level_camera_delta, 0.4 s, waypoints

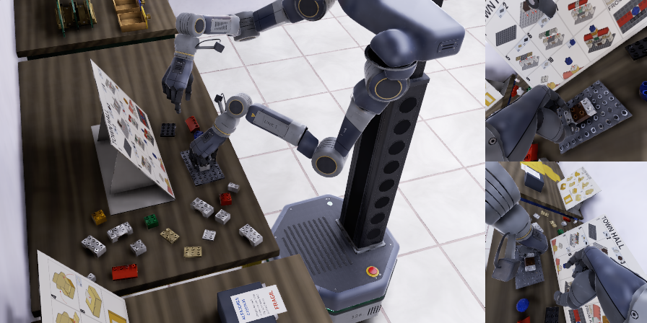R -168 1059 1370, 0 100 0, -35 0 -94, 35, tips 14 13 124, 15 81 125, 6 44 74, -10 40 66, -21 39 59. L -105 1212 1264, 1 100 -1, 93 -1 38, 15, tips 16 -25 124, 16 -66 125, 7 -45 63, -10 -43 56, -22 -42 51. Base. Camera 1243, 1 69 73, 100 -1 0

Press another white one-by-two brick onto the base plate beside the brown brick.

R500500500500500500499t500500500i500501500m500500500r500500500l500500500 L501503500500500500485t502480495i503519494m500500500r500501500l501501500
